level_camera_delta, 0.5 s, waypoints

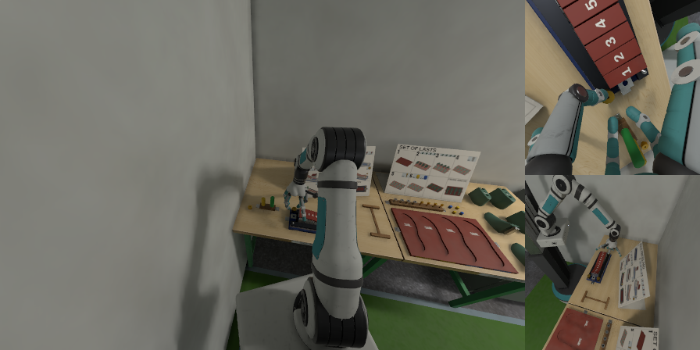R 165 761 562, -9 97 -23, -100 -8 6, 41, tips 0 -25 147, 112 -36 129, 18 25 146, -17 25 147, -112 -36 129. Base. Camera 1634, 0 69 72, 100 0 0

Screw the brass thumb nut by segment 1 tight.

R479495503498514496503t500495500i500500500m501500500r500500500l501500500 B500500500
